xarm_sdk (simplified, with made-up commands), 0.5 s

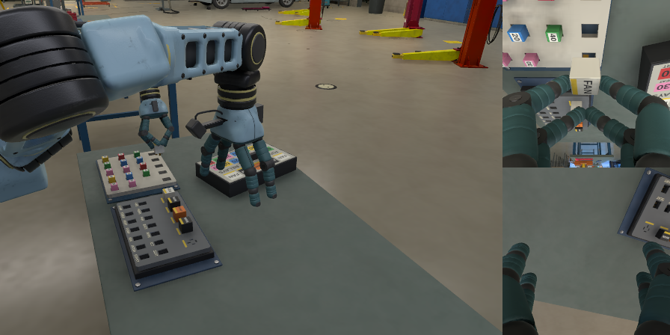R 332 -396 274, 0 0 -100, 0 100 0, 112, tips 19 -66 131, 19 66 131, -19 66 131, -19 -66 131. L 502 155 110, -13 -42 -90, 95 -30 0, 22, tips 18 18 130, 19 -21 131, -19 -7 126, -19 6 127. Base. Camera -56 -840 599, 61 64 -46, 73 -68 2
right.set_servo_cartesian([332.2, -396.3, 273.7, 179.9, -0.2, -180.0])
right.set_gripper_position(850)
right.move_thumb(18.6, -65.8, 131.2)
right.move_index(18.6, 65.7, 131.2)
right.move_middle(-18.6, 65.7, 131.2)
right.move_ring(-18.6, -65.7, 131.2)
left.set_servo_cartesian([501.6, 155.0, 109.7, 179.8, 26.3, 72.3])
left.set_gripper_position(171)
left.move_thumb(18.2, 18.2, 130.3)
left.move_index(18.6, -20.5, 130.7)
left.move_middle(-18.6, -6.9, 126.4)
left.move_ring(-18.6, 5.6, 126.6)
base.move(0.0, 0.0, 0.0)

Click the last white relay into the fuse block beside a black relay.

right.set_servo_cartesian([332.1, -396.5, 273.6, 179.9, -0.1, -180.0])
left.set_servo_cartesian([450.9, 25.9, 110.0, 179.8, 26.7, 72.3])
left.set_gripper_position(58)
left.move_thumb(18.2, 7.4, 126.5)
left.move_index(18.6, -2.7, 124.6)
left.move_middle(-18.6, -1.9, 124.3)
left.move_ring(-18.6, 0.5, 124.3)
base.move(0.1, -0.1, 0.0)
